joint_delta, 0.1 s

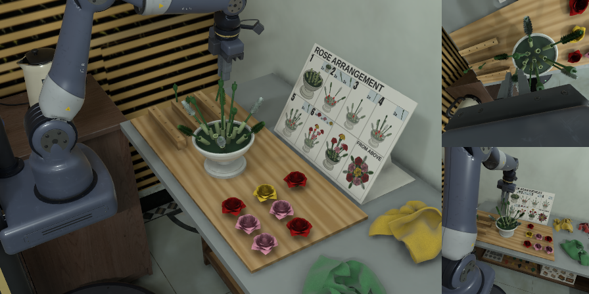R joints 4 32 70 8 82 -5, 539 -5 1104, -5 15 -99, -1 -99 -15, 13. Torso joints 543. Base. Camera -77 -1223 1841, 35 73 -58, 88 -47 -6

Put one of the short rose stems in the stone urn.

R550529442494537456487
